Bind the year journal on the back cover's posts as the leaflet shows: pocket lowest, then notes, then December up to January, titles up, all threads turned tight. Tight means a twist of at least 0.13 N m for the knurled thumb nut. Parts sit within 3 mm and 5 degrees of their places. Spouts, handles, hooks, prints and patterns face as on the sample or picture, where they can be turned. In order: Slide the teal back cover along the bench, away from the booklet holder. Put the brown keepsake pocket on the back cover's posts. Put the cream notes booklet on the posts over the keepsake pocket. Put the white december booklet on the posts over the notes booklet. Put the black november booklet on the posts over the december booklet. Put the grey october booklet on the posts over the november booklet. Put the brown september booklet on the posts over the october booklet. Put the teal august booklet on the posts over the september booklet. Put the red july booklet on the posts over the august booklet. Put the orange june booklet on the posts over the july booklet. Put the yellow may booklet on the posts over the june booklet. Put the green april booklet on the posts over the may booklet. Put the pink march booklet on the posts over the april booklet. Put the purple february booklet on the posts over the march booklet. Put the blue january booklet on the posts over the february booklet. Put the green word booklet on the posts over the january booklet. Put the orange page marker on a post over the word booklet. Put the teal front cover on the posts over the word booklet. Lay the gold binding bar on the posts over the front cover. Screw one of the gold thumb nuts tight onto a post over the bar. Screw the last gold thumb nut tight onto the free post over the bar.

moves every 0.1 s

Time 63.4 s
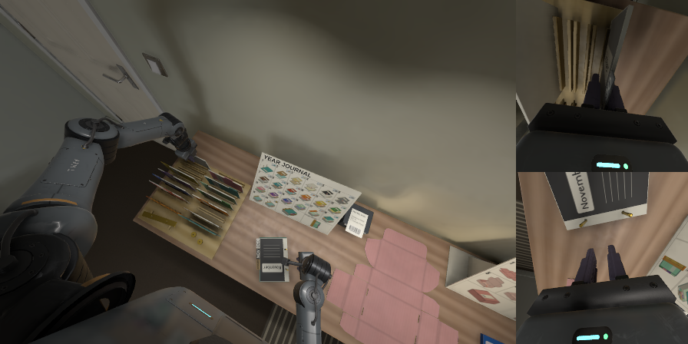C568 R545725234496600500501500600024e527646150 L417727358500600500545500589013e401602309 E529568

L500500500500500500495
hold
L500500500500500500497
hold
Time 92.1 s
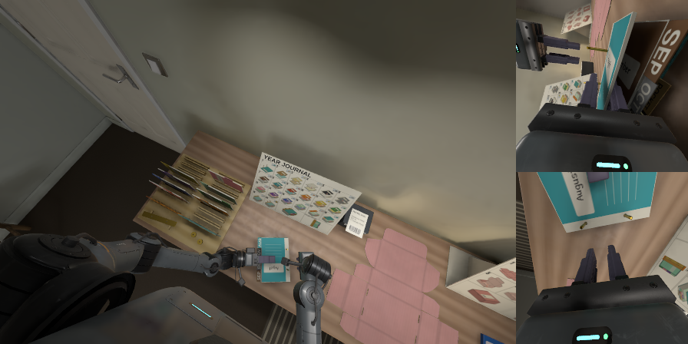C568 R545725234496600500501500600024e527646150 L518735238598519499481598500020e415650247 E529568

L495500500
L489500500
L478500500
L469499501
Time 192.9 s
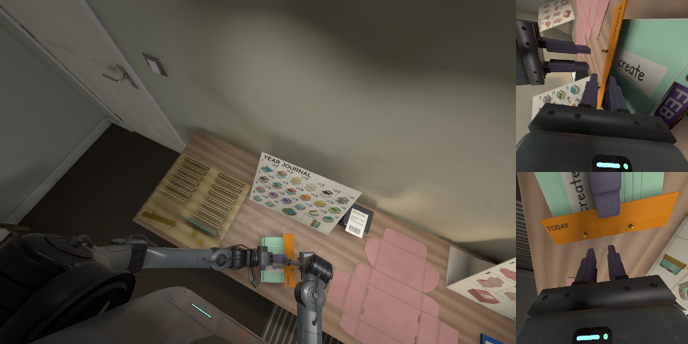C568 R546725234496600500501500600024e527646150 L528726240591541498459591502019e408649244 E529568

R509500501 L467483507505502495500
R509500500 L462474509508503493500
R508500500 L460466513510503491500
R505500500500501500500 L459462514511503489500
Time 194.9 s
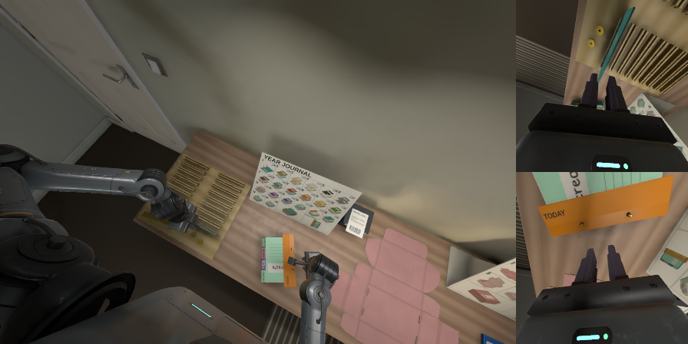C568 R550725234496600500502500600024e525647152 L437699272508599489531508595019e366592285 E529568

L490533507515519507500e509522499
L494535504509511505500
L498535503504505503500
L499535500
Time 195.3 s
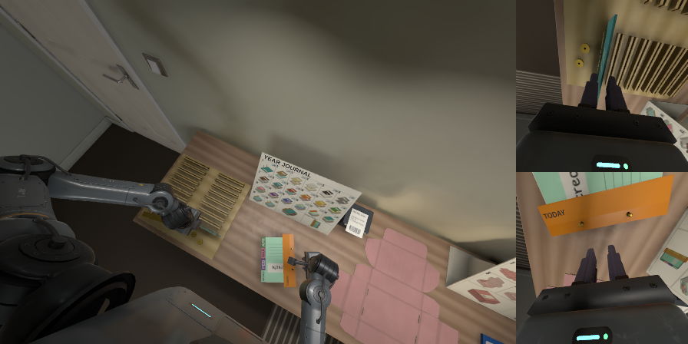C568 R550725234496600500502500600024e525647152 L435714274500600500545500589019e370602284 E529568

L500532500
L500528500
L500521500
L501514500
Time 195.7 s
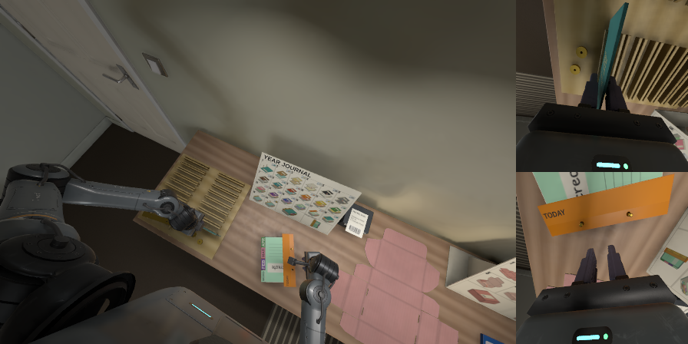C568 R551725234496600500502500600024e525647152 L435725274500600500545500589019e373609283 E529568

L500508500
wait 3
L500500500500500500493
hold
hold
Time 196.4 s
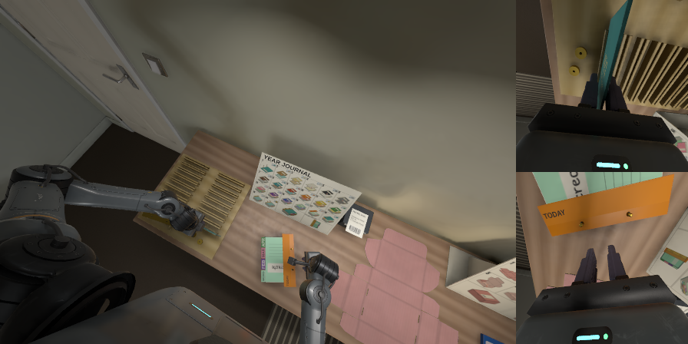C568 R551725234496600500502500600024e525647152 L435727273500600500545500589019e373610282 E529568

hold
hold
L500500500500500500496
hold
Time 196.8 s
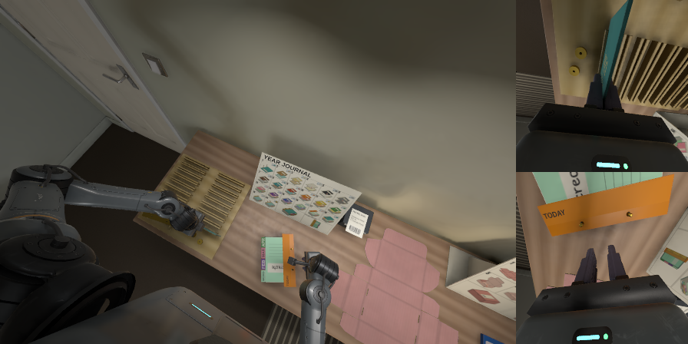C568 R550725234496600500502500600024e525647152 L435727273500600500545500589007e373610282 E529568

L500500501500500500497
hold
hold
L500496500
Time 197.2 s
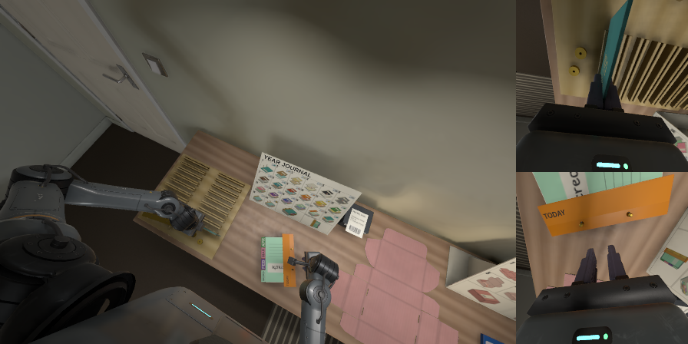C568 R551725234496600500502500600024e525647152 L435727274500600500545500589007e373610282 E529568

L500490500
L503480500499498499500
L508469500497495496500
L518462501492489492500
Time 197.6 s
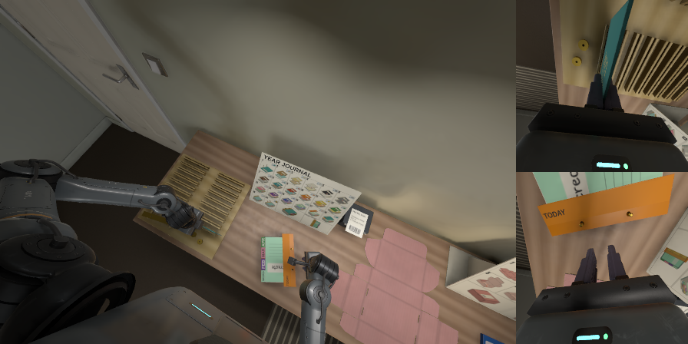C568 R551725234496600500502500600024e525647152 L438716273504600496540502592007e371605283 E529568

L528459501486482488500
L540462502482477485500
L550471503478474484500
L558482504477474484500
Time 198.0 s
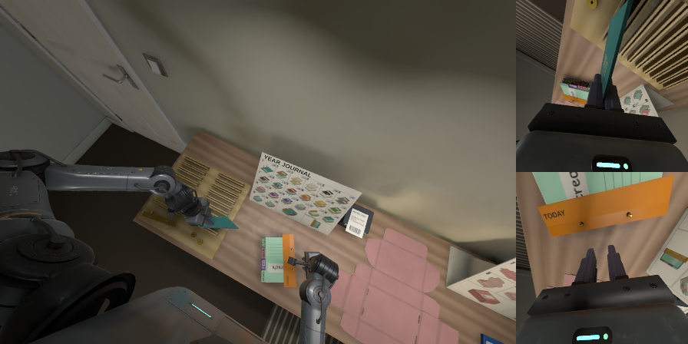C568 R550725235496600500502500600024e525647152 L457701275531591475508524597007e370599286 E529568

L562491506478476485500
L563496507478477486500e521528504
L563499507478478486500
L559501503479479487500
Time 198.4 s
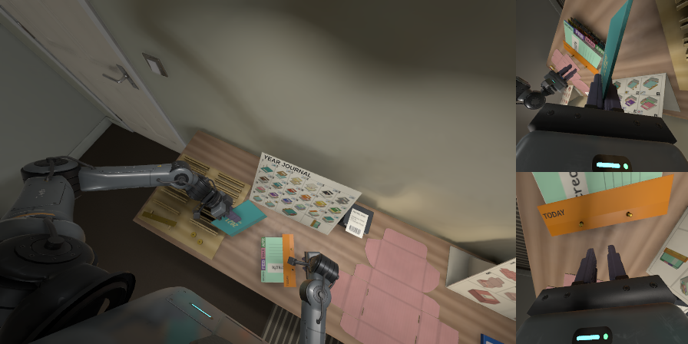C568 R551725235496600500501500600024e525647152 L484700277560571463485556582007e378611287 E529568

L553504495479479488500
L543509483480477490500
L532514470481475492500
L522518458481475493500
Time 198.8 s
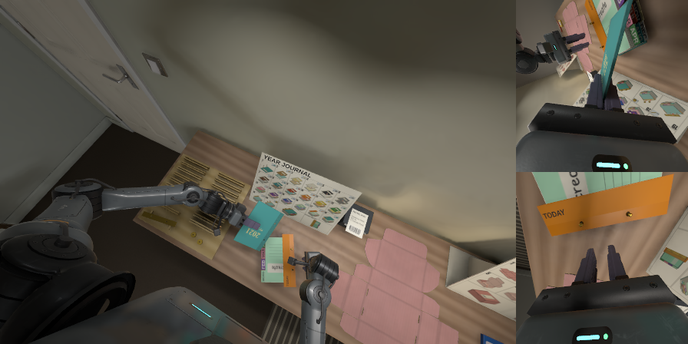C568 R550725235496600500502500600024e525647152 L502704268581550469471580552007e384625278 E529568

L517520452480475493500
L514521450481475493500
L513522451482476493500
L514522457484480492500
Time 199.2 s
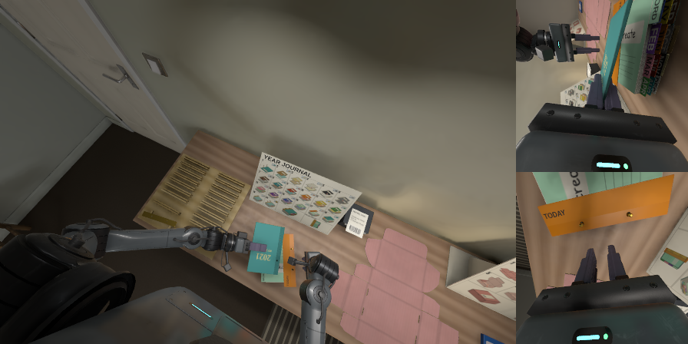C568 R550725234496600500502500600024e525647152 L509713247594533489469594514007e386637253 E529568

L517521466487485491500
L518519478492490491500
L517518488496495491500
L513514496498498493500
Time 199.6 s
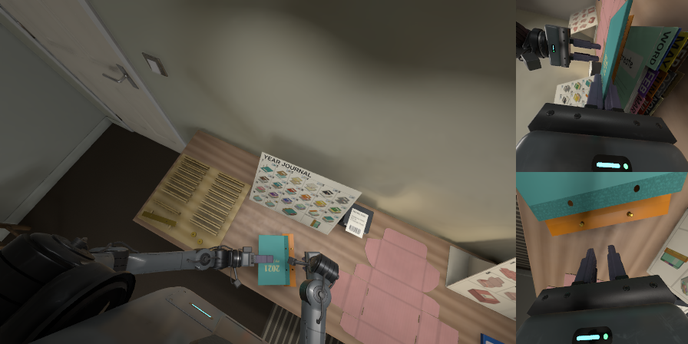C568 R551725234496600500502500600024e525647152 L516721239598519499481598500007e398645238 E529568

L509509499499500496500
L505505500
L502502500
L500500500501500500500
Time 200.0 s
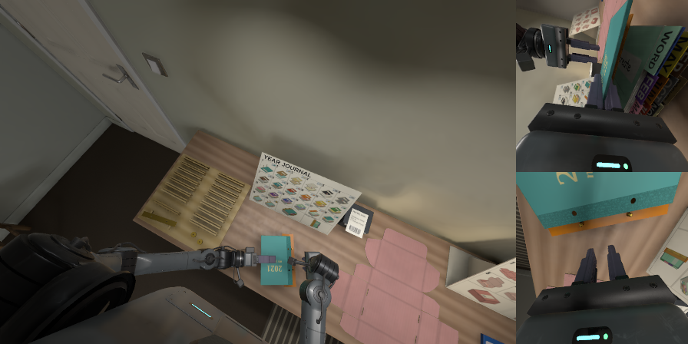C568 R551725234496600500502500600024e525647152 L518723239599516498484599500007e403647238 E529568

L500500500
hold
L503500500
L508501500
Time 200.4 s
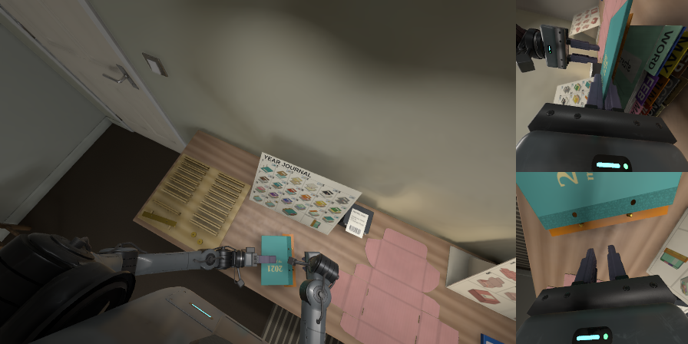C568 R550725234496600500502500600024e525647152 L519723239599516498484599501007e403648238 E529568

L511502500500499500500
L511502500
L506504499
L503504499
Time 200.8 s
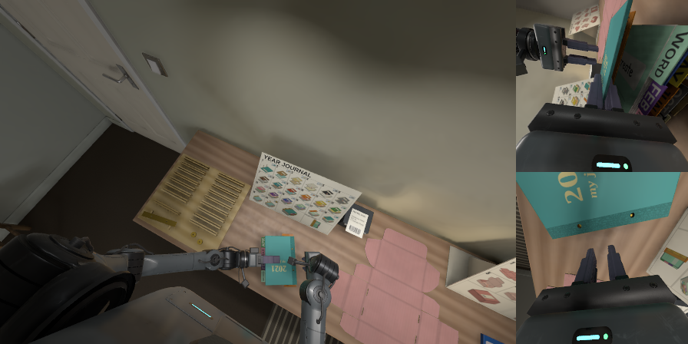C568 R551725234496600500502500600024e525647152 L523724238599516499484599500007e407649237 E529568

L500505500
L499508500
L501506500500500504500
L502501500500500510500e490497503
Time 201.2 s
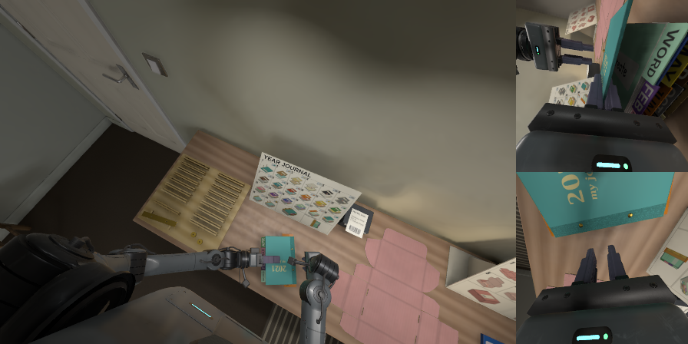C568 R551725234496600500502500600024e525647152 L523727238598521499479598500007e409649237 E529568

L500499500500500511500
L500499500500500506500
hold
hold
L499500500500500500514
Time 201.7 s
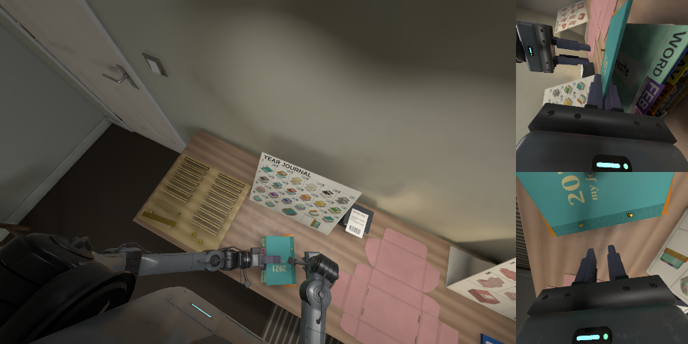C568 R551725234496600500502500600024e525647152 L524726238596528499472596500007e405648238 E529568

hold
hold
hold
hold
L500500500
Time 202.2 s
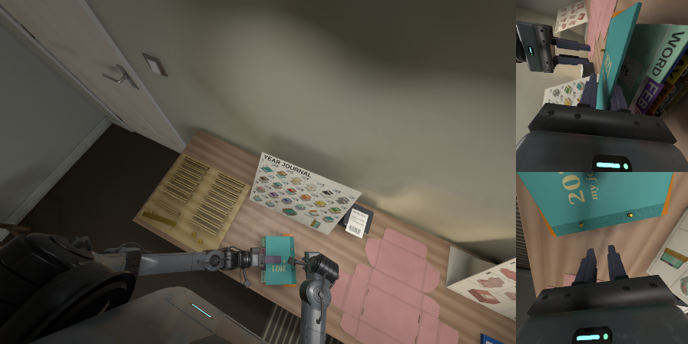C568 R551725234496600500502500600024e525647152 L523726238596528499472596500021e405648238 E529568

hold
L495500500
L489500500
L478501500
L470499501
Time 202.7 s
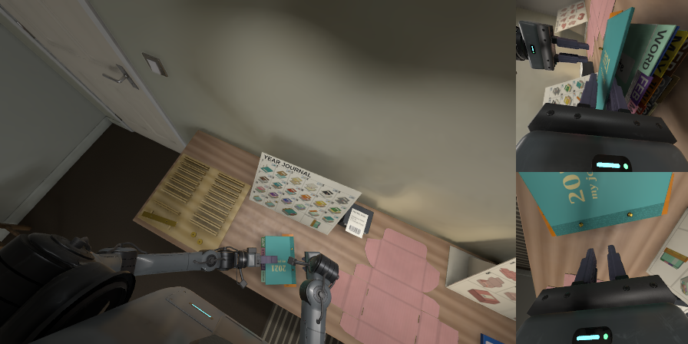C568 R551725234496600500502500600024e525647152 L518727238596528499472596500021e401647238 E529568

L465496502501500500500
L463491504502501499500
L468479508505502497500
L476469513509502496500
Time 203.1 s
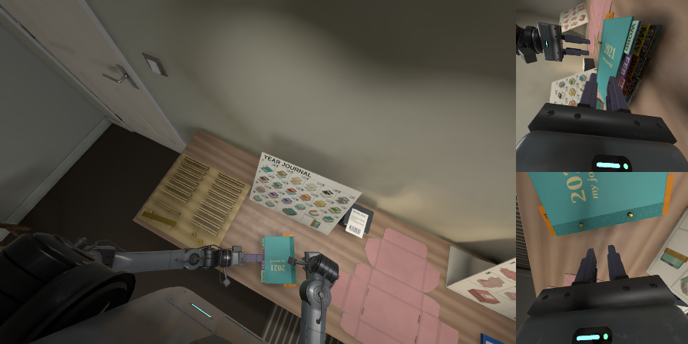C568 R550725234496600500502500600024e525647152 L503722241596527499473596505021e388640240 E529568

L482460517512503495500
L484456520513505496500e469475524
L476463520514508501500e468469531
L465475519514510506500e469463533
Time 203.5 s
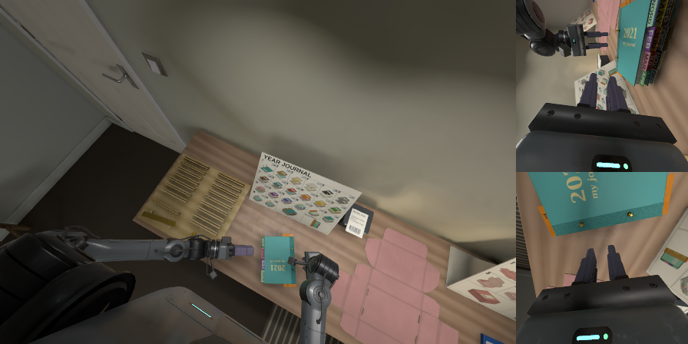C568 R551725235496600500502500600024e525647152 L494704249597524496477594525021e374629250 E529568

L453489517512512511500e471457535
L445499516512514515500
L442503516513516517500
L440505516513517518500
